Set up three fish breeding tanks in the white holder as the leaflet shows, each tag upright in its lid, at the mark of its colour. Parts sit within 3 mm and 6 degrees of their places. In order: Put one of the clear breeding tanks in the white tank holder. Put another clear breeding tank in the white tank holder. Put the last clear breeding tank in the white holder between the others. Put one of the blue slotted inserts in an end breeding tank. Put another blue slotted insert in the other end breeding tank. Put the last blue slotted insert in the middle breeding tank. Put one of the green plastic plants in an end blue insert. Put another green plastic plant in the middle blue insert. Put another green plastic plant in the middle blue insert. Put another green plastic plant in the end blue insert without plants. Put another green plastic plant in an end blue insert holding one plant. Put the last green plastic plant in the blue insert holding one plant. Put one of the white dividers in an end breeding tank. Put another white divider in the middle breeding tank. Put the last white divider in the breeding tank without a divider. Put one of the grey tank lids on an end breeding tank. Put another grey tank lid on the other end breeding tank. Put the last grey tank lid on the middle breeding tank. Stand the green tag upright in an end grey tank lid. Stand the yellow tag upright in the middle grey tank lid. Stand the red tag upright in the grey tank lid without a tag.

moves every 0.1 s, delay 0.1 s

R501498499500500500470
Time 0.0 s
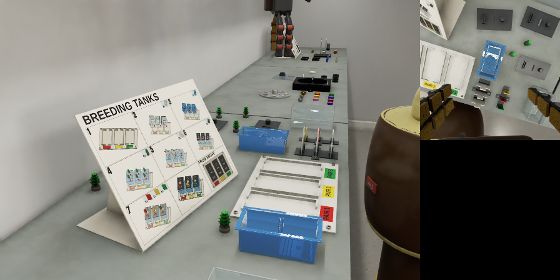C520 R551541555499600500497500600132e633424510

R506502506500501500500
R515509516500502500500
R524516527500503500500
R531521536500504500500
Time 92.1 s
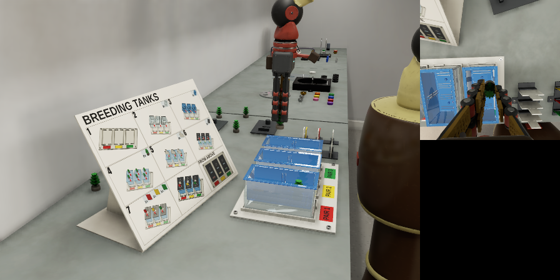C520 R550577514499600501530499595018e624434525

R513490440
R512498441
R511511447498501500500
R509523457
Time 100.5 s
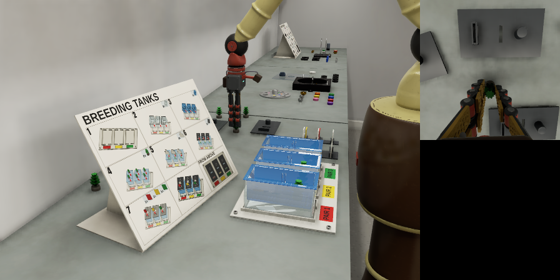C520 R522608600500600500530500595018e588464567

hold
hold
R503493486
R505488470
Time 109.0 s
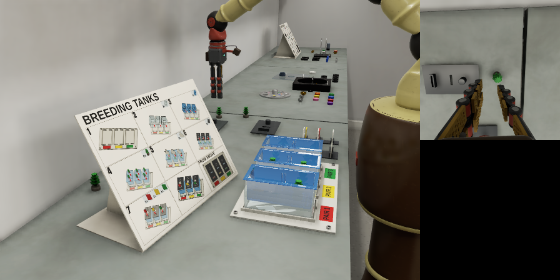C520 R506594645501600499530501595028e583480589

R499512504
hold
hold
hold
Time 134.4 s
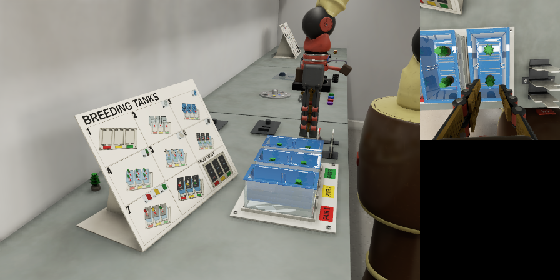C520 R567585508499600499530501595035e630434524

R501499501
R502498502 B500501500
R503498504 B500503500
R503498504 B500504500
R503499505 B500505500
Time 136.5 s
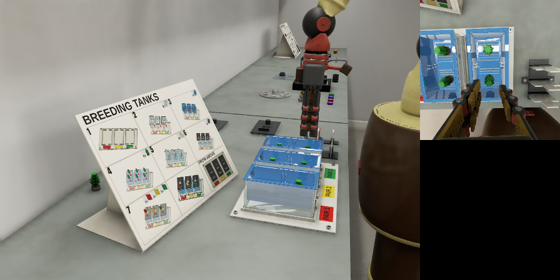C520 R568585509498600499530501595035e630432511

R505498517 B500517500
R507499516 B500517501
R507499517 B499517501
R507498518 B499517500
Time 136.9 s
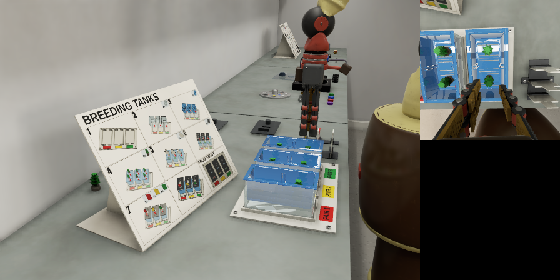C520 R567585509499600499530502595035e630432506

R507498518 B500517500
R507499517 B500518501
R506499517 B499518501
R507499517 B499517500
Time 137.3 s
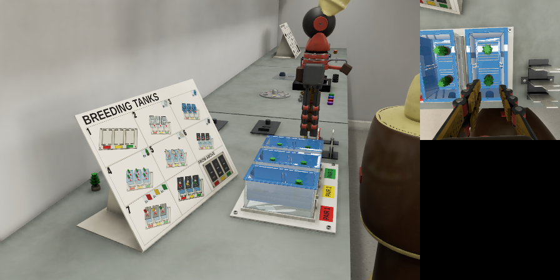C520 R567585509498600499530502595035e629432500

R507498517 B500517500
R507498518 B500517500
R506499517 B500516500
R506499516 B500516501
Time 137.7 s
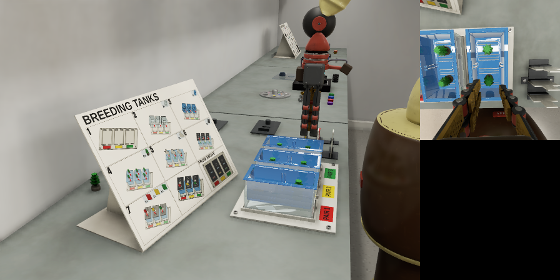C520 R567585509498600499530502595035e628431495

R507499516 B500516501
R506499515 B499515500
R506499514 B499514500
R506498514 B500514500
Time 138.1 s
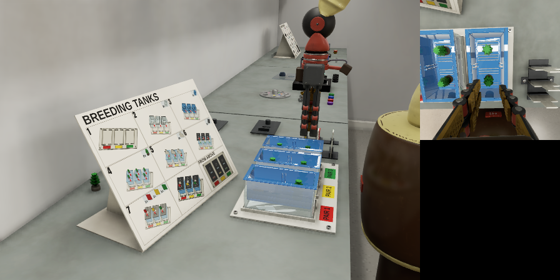C520 R567585509498600499530502595035e626432491

R506498514 B500514500
R504499513 B500513500
R505499512 B500512501
R505499512500501500500 B500511501
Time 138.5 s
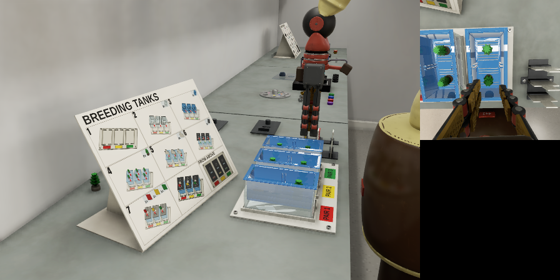C520 R568585509498600499530501596035e625432488

R505498511 B499510500
R504498510 B499509500
R504499509 B500509500
R503499508 B500508500
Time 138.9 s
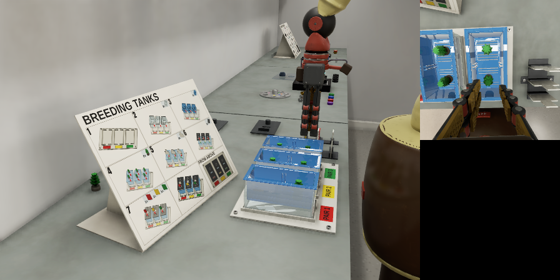C520 R568585510498600499530502595035e624432485

R502499506 B500507500
R503498506 B500506500
R504499505 B500504500
R503499504 B500503500
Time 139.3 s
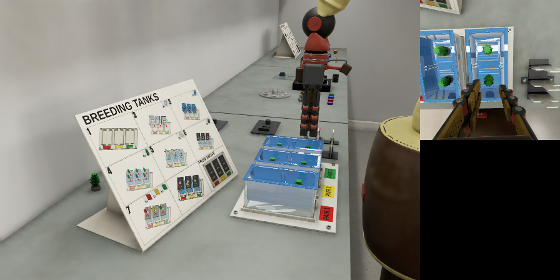C520 R568585510499600499530501595035e623432482

R502499503 B500503500
R501498502
hold
hold
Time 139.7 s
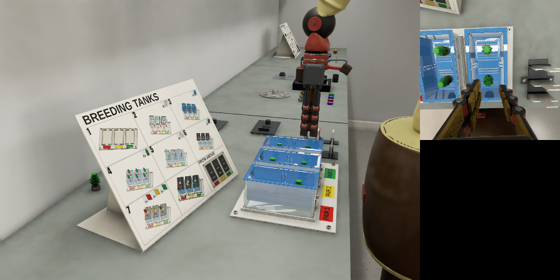C520 R568585510499600499530501595035e623432482

R500497502
R493489507
R483482513
R469480522
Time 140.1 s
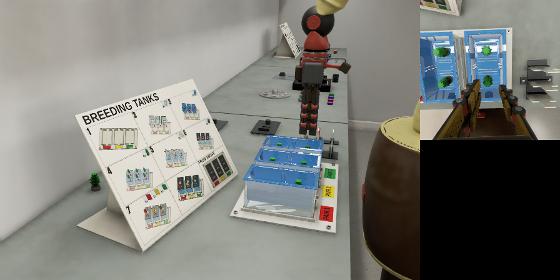C520 R565582512499600499530501595035e622431482

R458483530
R452487536
R450489537
R450490537
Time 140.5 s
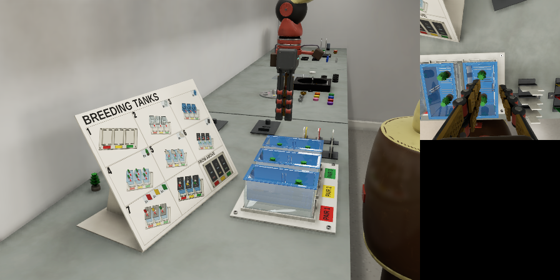C520 R546576524499600499530502595035e609434490

R450490537
R449491536501498502500
R447492534501496502500
R444493529501494503500
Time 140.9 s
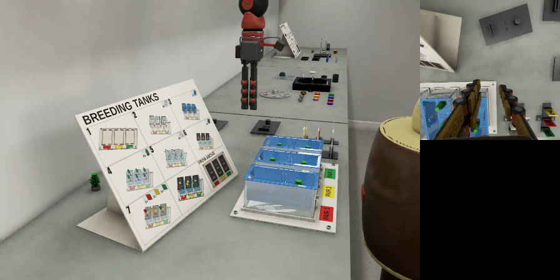C520 R523572540499600498528502596035e594441499

R441494523502491504500
R439496513502489505500
R438498503502488506500
R438500492502488506500
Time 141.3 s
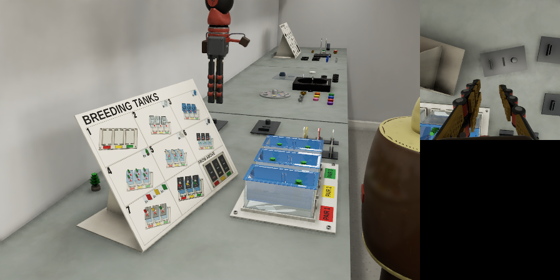C520 R497571548495600499515502599035e579451505

R439501483501487506500
R442502474501486506500
R446505467501486507500
R448506462500486507500
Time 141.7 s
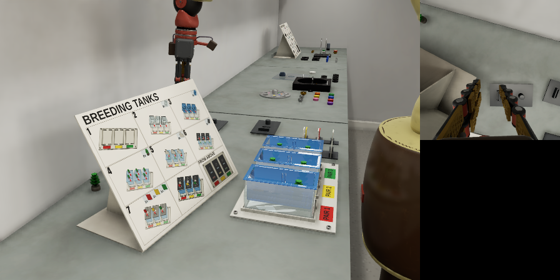C520 R474572541489599499498501600035e569459503

R450507460500486506500
R451509459500487506500
R453512457499487506500
R456514455499489505500
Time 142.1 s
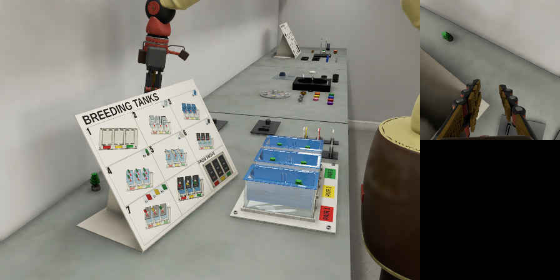C520 R449577522482598495476500597035e554471496

R459515453499490504500
R464518451499493504500
R467521451499495503500
R471523454
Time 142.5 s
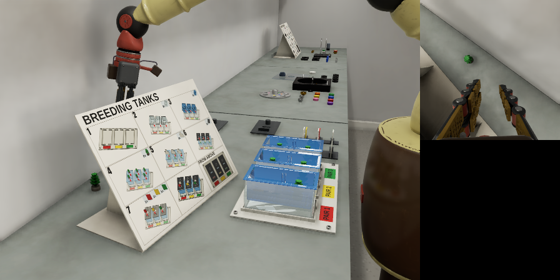C520 R432585501479597492464500593035e544485488

R475523459
R483522469
R490518481
R497509491
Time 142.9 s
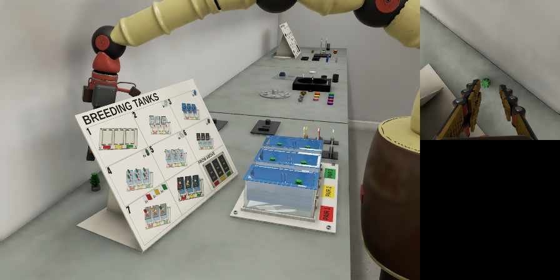C520 R422595485479597491462500593035e537498481

R501501498
hold
R502498500500500501500
hold
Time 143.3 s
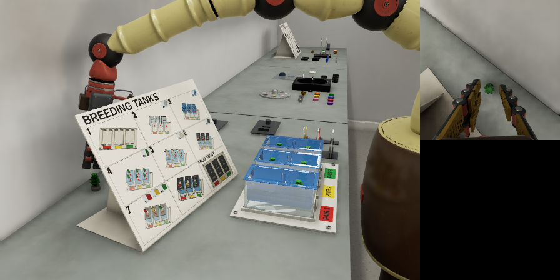C520 R421597484478597491462500593035e537498481

hold
R504505500
R505512500
R505518500
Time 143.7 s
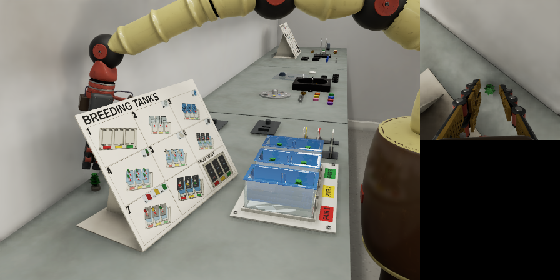C520 R421599483477597491462500593035e537499481

R503519500
R502517500
R502512500
R502505500
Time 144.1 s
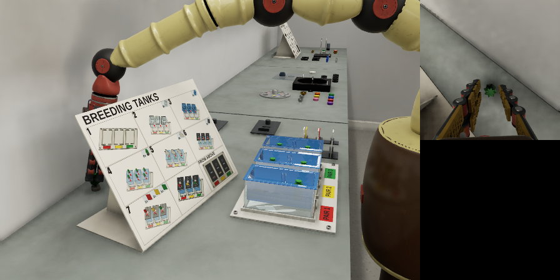C520 R422607483478597491462500593035e536503481

R502499501
hold
hold
hold
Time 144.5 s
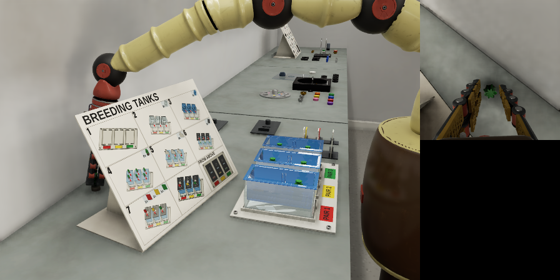C520 R422608483477597491462500593035e536503481

hold
R502498500500500500474
hold
hold
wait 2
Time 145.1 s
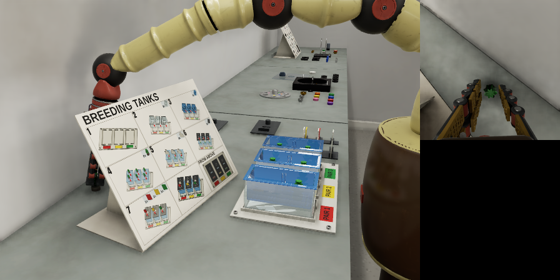C520 R422608483478597491462500593028e536503481

hold
hold
hold
hold
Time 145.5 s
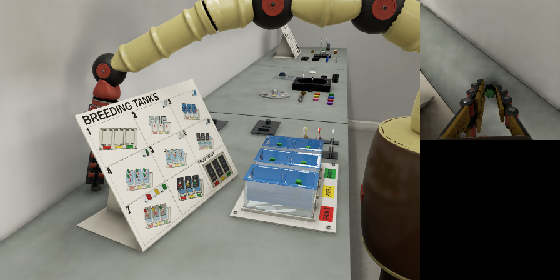C520 R422608483478597491462500593020e536503481

hold
hold
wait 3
R502497500
hold
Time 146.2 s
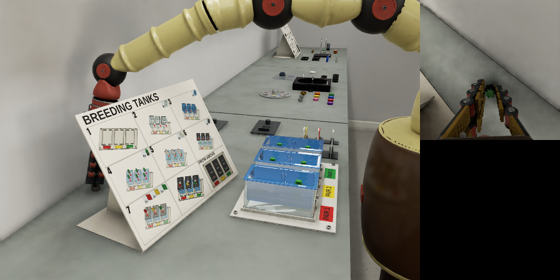C520 R422608483478597491462500593019e536503481

hold
hold
R505486505
R509474511
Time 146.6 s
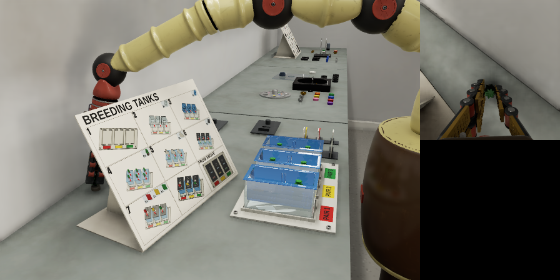C520 R422608483478597491462500593019e536503481

R515467522
R522470531
R525471540499500500500
R529472545
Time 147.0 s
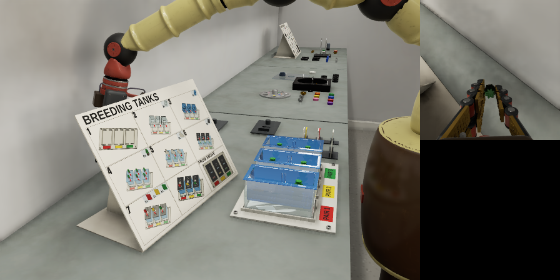C520 R430594496476597491462500593019e543488487

R532474548500502499500
R533475548500504499500
R536476547500507499500
R539477546500509499500
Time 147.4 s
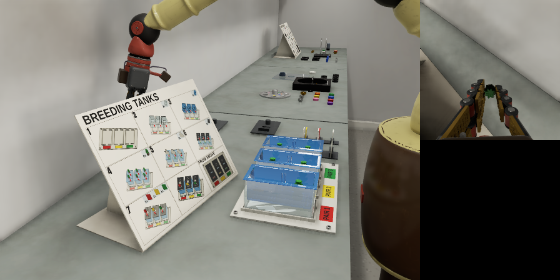C520 R443584517476597492468500595019e553475497

R544479542500511499500
R548482537500513499500
R553484531500514499500
R557486525500515499500
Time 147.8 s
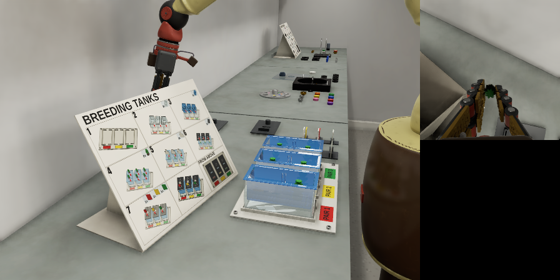C520 R462577534475597496485501599019e567461502

R561489516500515499500
R562492508500515499500
R562493496500515499500
R559493484499514498500
